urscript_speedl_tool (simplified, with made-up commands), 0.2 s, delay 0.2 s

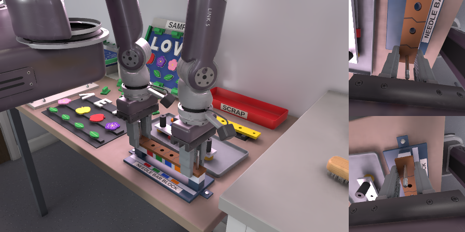R 43 401 504, 0 100 0, -66 -1 -75, 30. L -86 403 616, 1 100 0, -66 0 -75, 30. Base. Camera 1239, 0 48 88, 100 -1 0

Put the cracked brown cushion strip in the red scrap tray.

right: speedl(in_tool([0.001, 0.001, -0.036, 0.00, 0.00, 0.00]), a=5)
right: rq_move(197)
left: speedl(in_tool([0.000, 0.001, -0.032, -0.01, -0.01, 0.00]), a=5)
left: rq_move(197)
set_base([0.000, 0.000, 0.00])
